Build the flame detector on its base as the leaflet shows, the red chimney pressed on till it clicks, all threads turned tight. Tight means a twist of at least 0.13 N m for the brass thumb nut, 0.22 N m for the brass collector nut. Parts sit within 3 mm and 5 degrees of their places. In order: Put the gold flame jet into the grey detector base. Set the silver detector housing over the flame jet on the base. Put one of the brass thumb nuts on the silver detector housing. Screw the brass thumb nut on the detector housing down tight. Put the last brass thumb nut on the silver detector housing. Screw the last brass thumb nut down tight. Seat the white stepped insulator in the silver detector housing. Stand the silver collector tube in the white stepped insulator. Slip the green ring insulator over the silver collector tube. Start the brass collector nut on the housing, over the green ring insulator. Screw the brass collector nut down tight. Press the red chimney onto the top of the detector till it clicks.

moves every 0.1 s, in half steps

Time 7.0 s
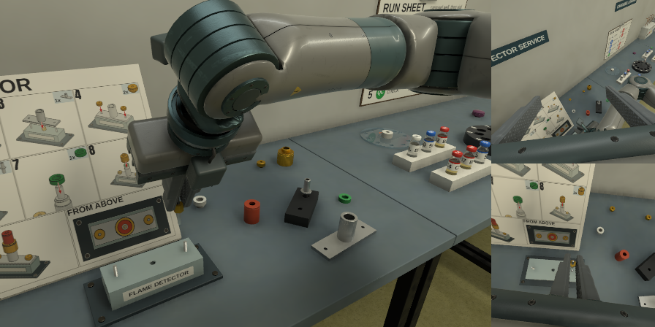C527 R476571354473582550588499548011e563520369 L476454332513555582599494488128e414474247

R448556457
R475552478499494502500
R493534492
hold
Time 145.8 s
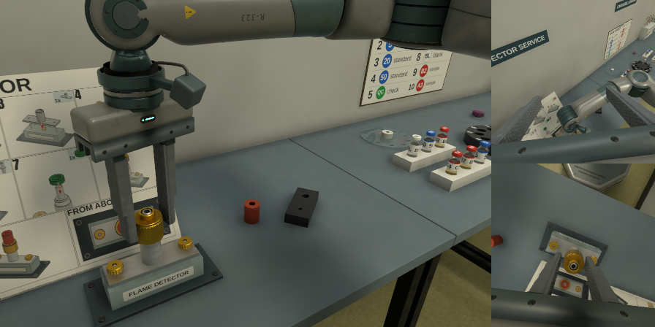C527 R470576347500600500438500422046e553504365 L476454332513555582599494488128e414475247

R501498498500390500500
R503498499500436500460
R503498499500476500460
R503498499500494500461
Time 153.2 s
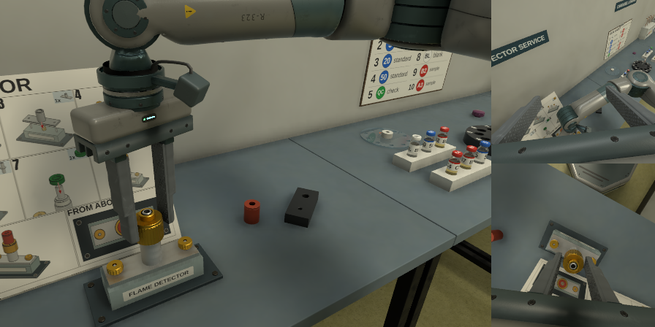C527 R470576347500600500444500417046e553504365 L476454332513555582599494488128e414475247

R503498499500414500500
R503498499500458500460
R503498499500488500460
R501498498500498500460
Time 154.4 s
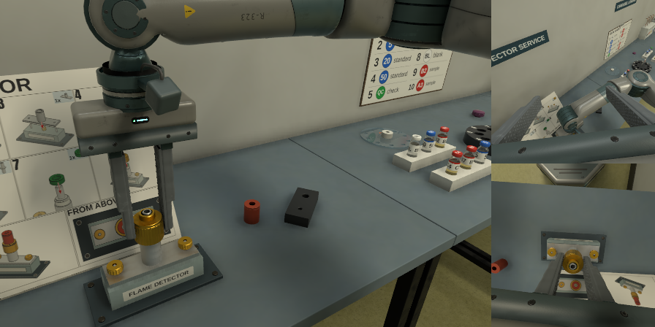C527 R470576347500600500407500464037e553503365 L476454331513555582599494488128e414475247

R502498501500644500500
R504498502500644500500e495492497
R504498502500644500500
R504498500500642500500
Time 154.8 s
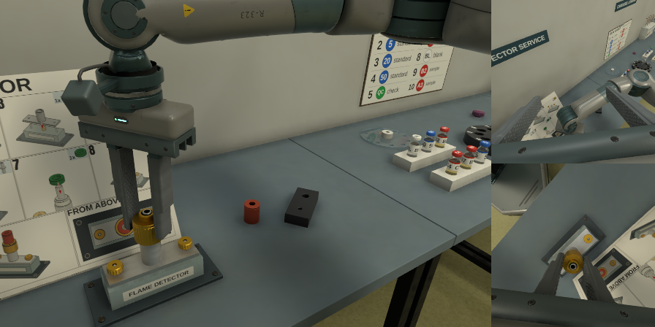C527 R470576347500600500412500547037e553502365 L476454331513555582599494488128e414475247

R504498500500642500500
R504498500500642500500
R504498500500644500500e493490496
R504496500500644500500
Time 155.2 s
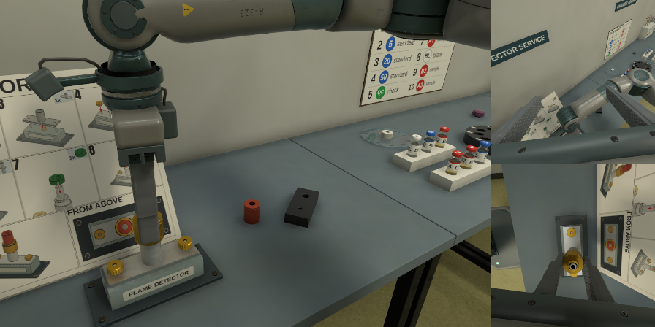C527 R470576347500600500476500597037e553501365 L476454332513555582599494488128e414475247

R504496500500644500500
R505496498500642500500
R505496498500642500500
R505496498500642500500
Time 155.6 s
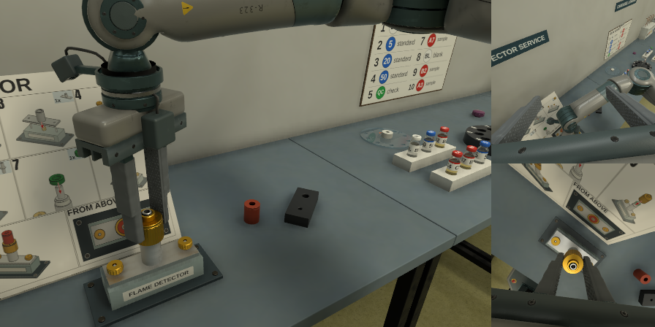C527 R470576347500600500557500582037e553499365 L476454332513555582599494488128e414475247

R505496498500644500500e496486495
R505496498500644500500
R505496498500644500500
R504496497500642500500
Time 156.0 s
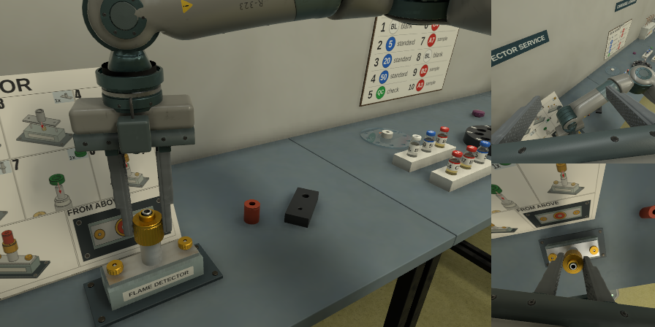C527 R470576347500600500599500511037e553496364 L476454332513555582599494488128e414475247

R504496497500642500500
R504496497500642500500
R504496497500644500500
R504496497500630500500
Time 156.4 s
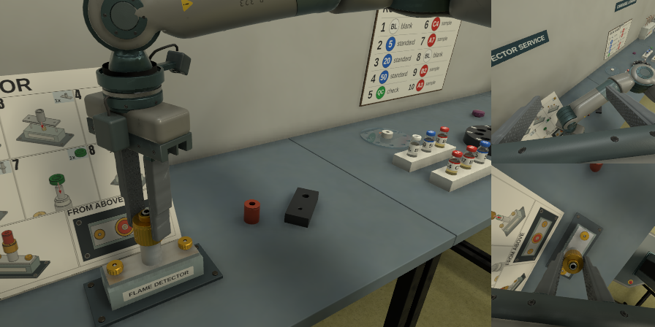C527 R470576347500600500575500433037e552494364 L476454332513555582599494488128e414475247

R504496497500588500500
hold
hold
hold
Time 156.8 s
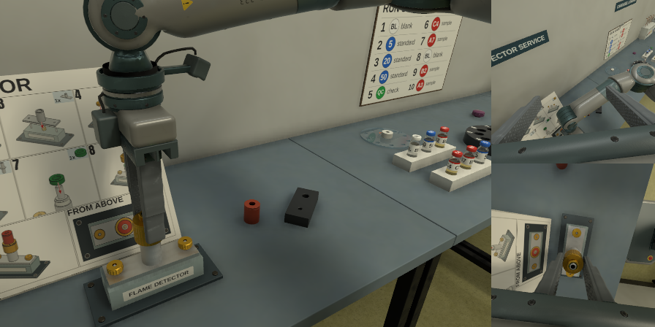C527 R470576347500600500553500415037e552493364 L476454332513555582599494488128e414475247

hold
R503496499500500500510
R501496498500500500509
hold
R503498499
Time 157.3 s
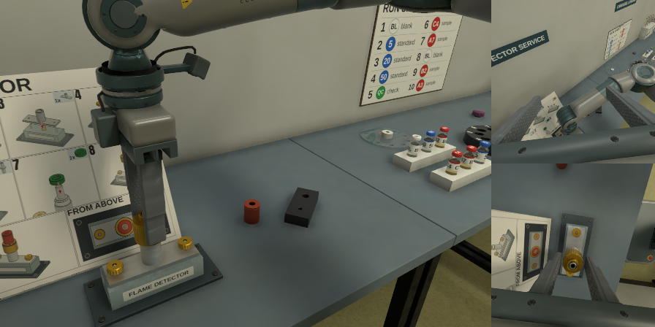C527 R470576347500600500553500415046e552493363 L476454331513555582599494488128e414475247

R503498499500486500500
R503498499500444500500e498502499
R503498499500400500500
R503498499500370500500
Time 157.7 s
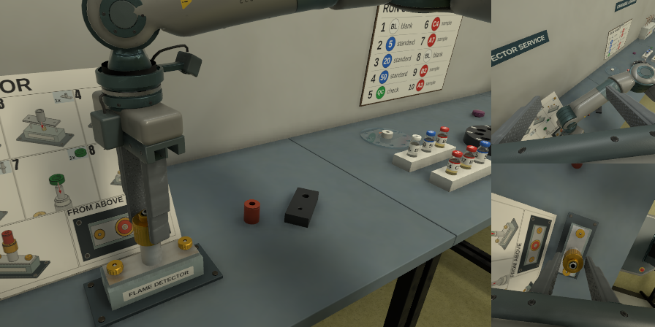C527 R470576347500600500574500432046e552493363 L476454332513555582599494488128e414475247

R503498499500360500500
R503498499499358502500
R503500499499358502500
R503500499500358500500
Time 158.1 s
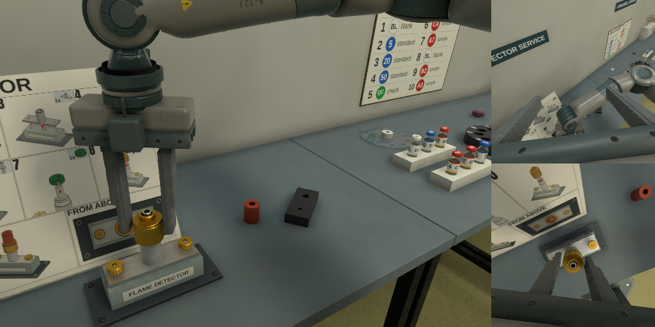C527 R470576347500600500600500509046e553496364 L476454332513555582599494488128e414475247

R503498499500358500500
R503498499500356500500
R503498499500356500500
R503498499500358500500
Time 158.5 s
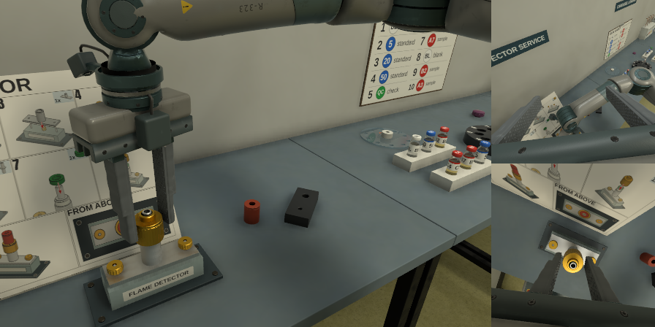C527 R470576347501600500559500581046e553499365 L476454331513555582599494488128e414475247

R503498499499358502500
R503498499499358502500e502506501
R503498499500358500500
R503498499500358500500
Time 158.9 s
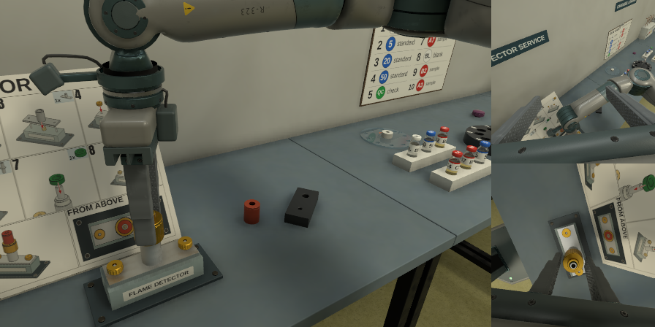C527 R470576347500600500479500598046e553500365 L476454332513555582599494488128e414475247

R503498499500358500500
R503498499500356500500
R503498499500356500500
R501498498500358500500
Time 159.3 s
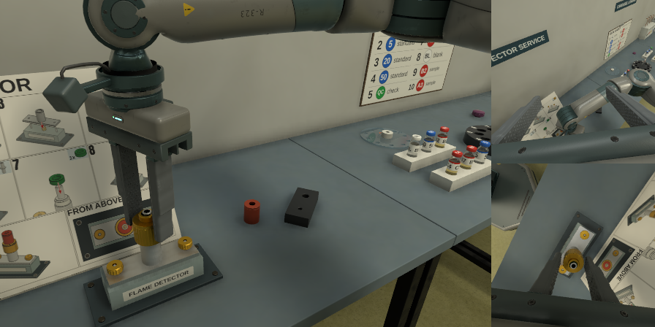C527 R470576347500600500413500549046e553502365 L476454332513555582599494488128e414475247

R503498499500358500500
R503498499500358500500
R503498499500358500500
R503498499500358500500e498504499
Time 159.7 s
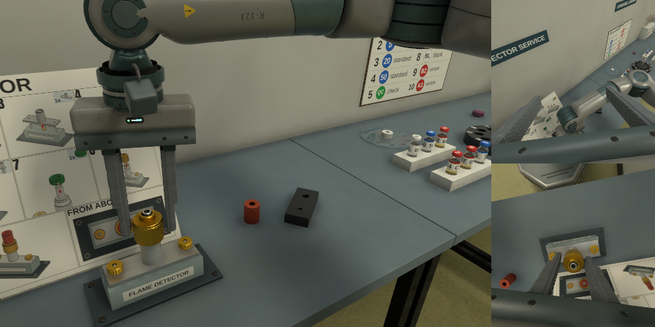C527 R470576347500600500405500468046e553504365 L476454332513555582599494488128e414475247

R503498499500358500500
R503498499500356500500
R501498498500370500500
R501498498500412500500
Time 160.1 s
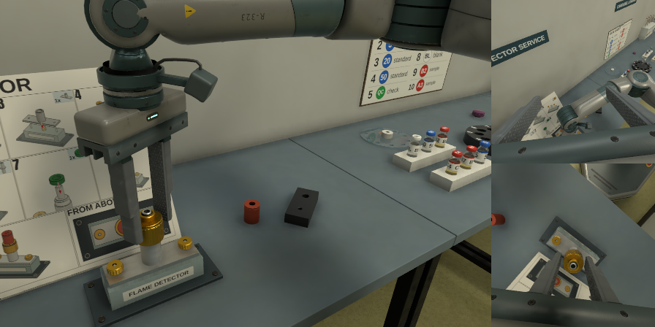C527 R470576347500600500460500408046e553504365 L476454331513555582599494488128e414475247

R503498499500458500460
R503498499500488500460
R503498499500498500490
R503498499500500500490
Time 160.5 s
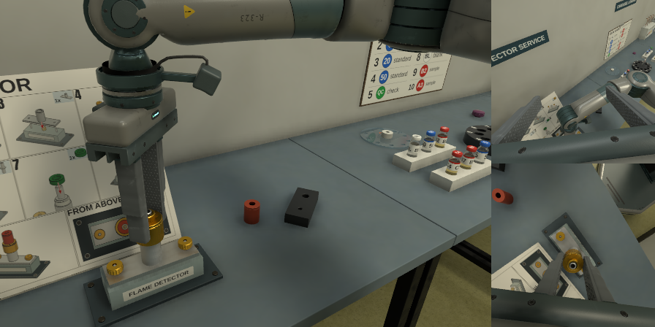C527 R470576347500600500478500402038e553504365 L476454331513555582599494488128e414475247

R503498499500514500490
R503498499500556500500
R503498499500600500500
R503498499500630500500
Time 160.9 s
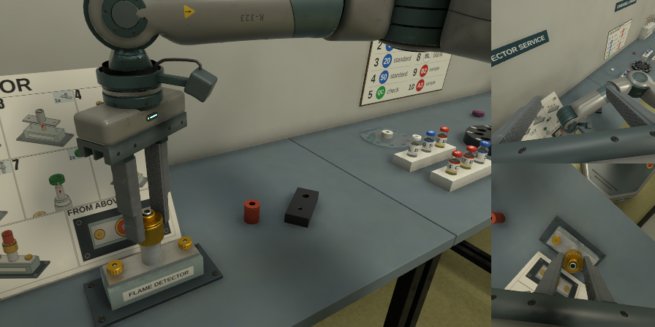C527 R470576347500600500445500416038e553504365 L476454332513555582599494488128e414475247

R503498499500640500500
R503498499500642500500e496492498
R503498499500642500500
R503498499500642500500
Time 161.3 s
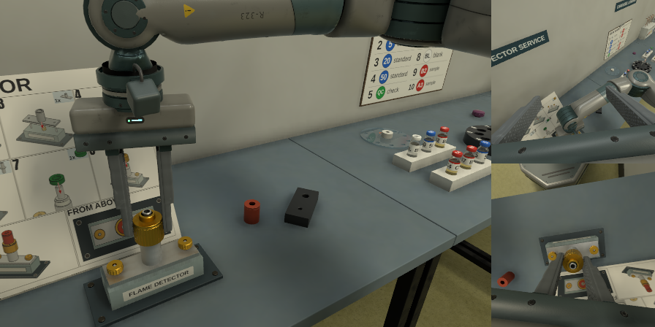C527 R470576347500600500401500485038e553503365 L476454332513555582599494488128e414475247

R503498499500644500500
R504498500500644500500
R504498500500644500500
R504498500500642500500
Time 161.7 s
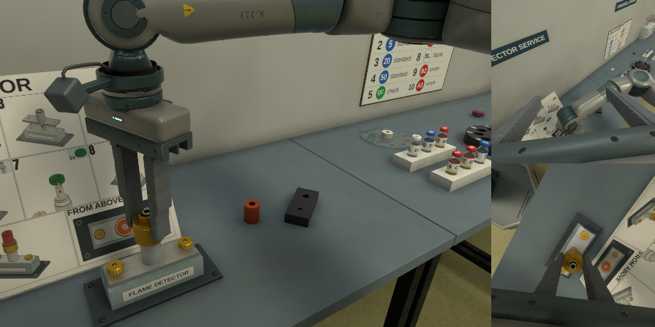C527 R470576347500600500423500564038e553502365 L476454332513555582599494488128e414475247

R504498500500642500500e493490496
R504498500500642500500
R504498500500642500500
R504498500500642500500
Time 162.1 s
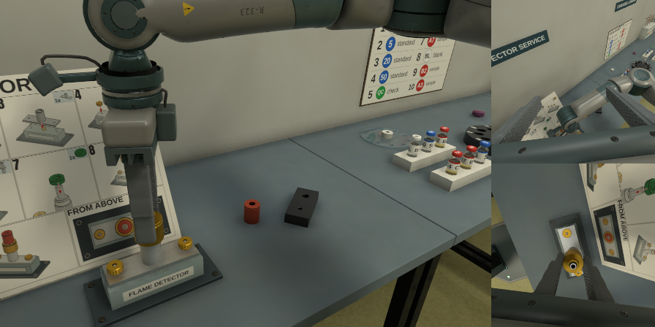C527 R470576347500600500497500600038e553500365 L476454331513555582599494488128e414475247

R504498500500644500500
R504498500500644500500
R504498500500644500500
R505496498500642500500e497484496
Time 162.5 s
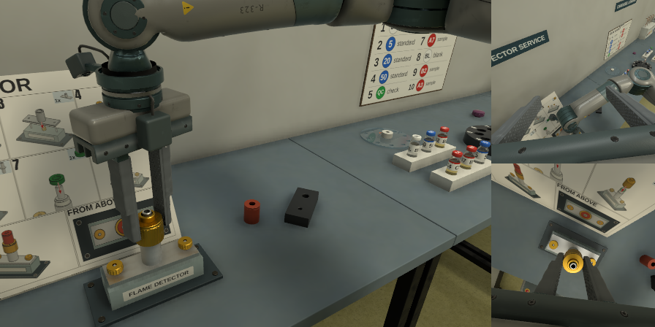C527 R470576347500600500573500568038e553499365 L476454331513555582599494488128e414475247

R504496497500642500500
R504496497500642500500
R504496497500642500500
R504496497500642500500
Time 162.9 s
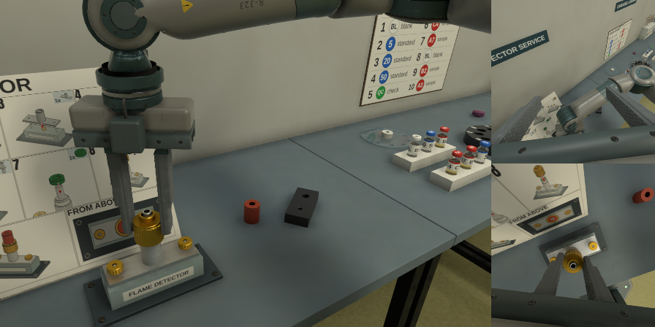C527 R470576347500600500600500502038e553496364 L476454332513555582599494488128e414475247

R504496497500642500500
R503496499500644500500
R503496499500630500500
R503496499500586500500
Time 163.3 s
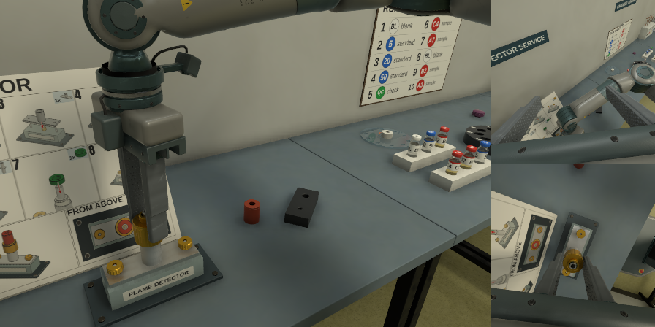C527 R470576347500600500563500422038e552494364 L476454332513555582599494488128e414475247

R503496499500542500500
hold
hold
hold
R503496499500500500510
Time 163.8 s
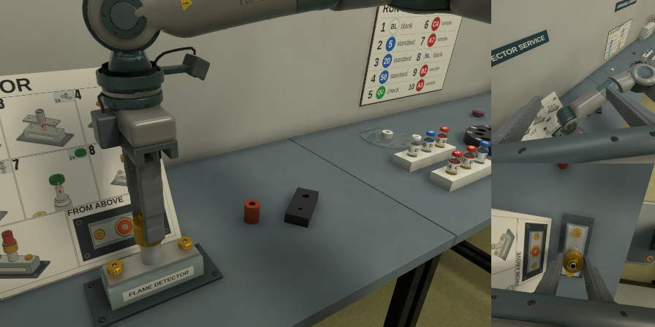C527 R470576347500600500554500416038e552493364 L476454332513555582599494488128e414475247

R503496499500500500508
hold
hold
R503498499500486500500
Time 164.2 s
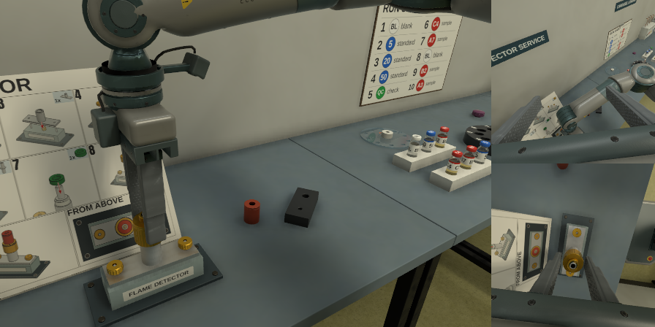C527 R470576347500600500554500416046e552493363 L476454331513555582599494488128e414475247

R503498499500444500500
R504498497500400500500
R504498497500370500500e499514502
R503500499500360500500
